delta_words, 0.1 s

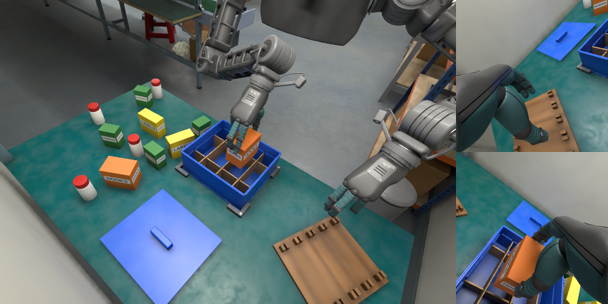R 85 455 464, 0 100 0, -62 0 -79, 83, tips 15 0 124, 24 99 126, 6 97 125, -10 43 56. L 301 452 275, 0 100 -1, 82 0 57, 70, tips 15 -4 124, 24 -89 126, 7 -89 126, -10 -40 66. Base. Camera 630, 6 74 67, 100 -8 0

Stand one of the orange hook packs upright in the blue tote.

R left 2 down 10 near 1 tipaway 0 close 15t500516501i500496501m500490500r500500500 L right 0t500500500i500500500m500500500r500500500
